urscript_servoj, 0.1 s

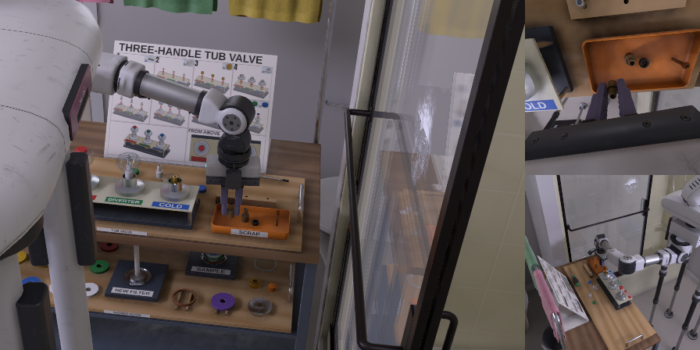R joints 6 97 99 103 85 80 -107, 516 -417 906, 0 1 -100, -2 -100 -1, 16. Torso joints 670. Base. Camera -644 -339 1700, 85 -10 -52, -8 -99 7
servoj([0.0988, 1.7011, 1.7299, 1.8049, 1.4764, 1.3924, -1.8602])
rq_move(218)
set_torso([0.670])
set_base([0.000, 0.000, 0.0000])

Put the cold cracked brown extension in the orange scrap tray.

servoj([0.1001, 1.6880, 1.7457, 1.8002, 1.4915, 1.3802, -1.8575])
rq_move(229)
